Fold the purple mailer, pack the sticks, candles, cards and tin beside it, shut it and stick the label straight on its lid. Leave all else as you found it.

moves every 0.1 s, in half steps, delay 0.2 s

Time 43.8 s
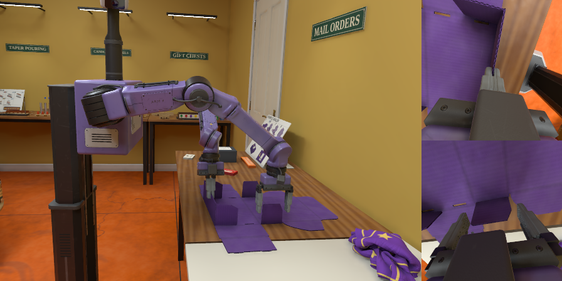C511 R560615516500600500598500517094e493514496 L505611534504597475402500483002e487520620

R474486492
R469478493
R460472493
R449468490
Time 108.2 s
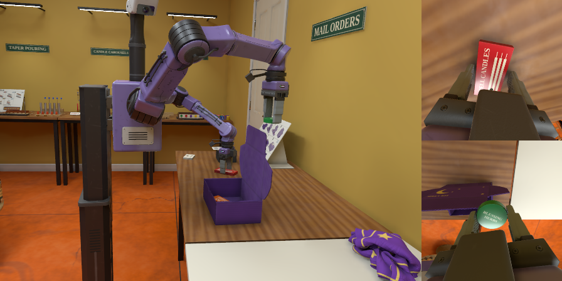C511 R554536520500600500532500405056e486479471 L526625669500600500452500412066e457527693

L500502500500500500496
hold
L500500500500500500496
hold
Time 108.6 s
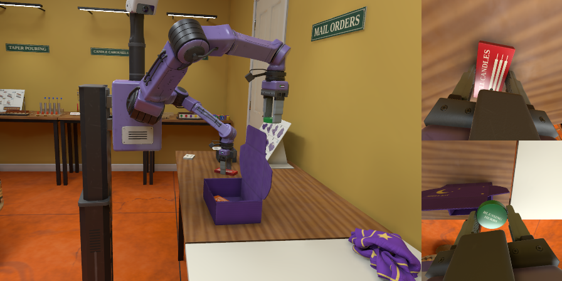C511 R554536520500600500532500405056e486479471 L526626669500600500452500412058e457528692

L499492499500500500496
L498450493500502500500
L495406479500506500496
L487394438500516500505e481450509
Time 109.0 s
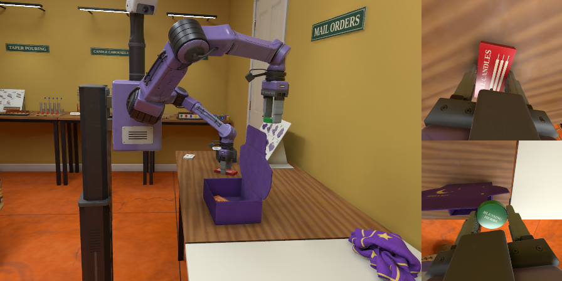C511 R554536520500600500532500405056e486479471 L526626669500600500452500412054e457528692

L474414396499526501500e499464499
L464438363499534501500e518472487
L462448353499536501500e532472478
L462454350500534500500e541472470
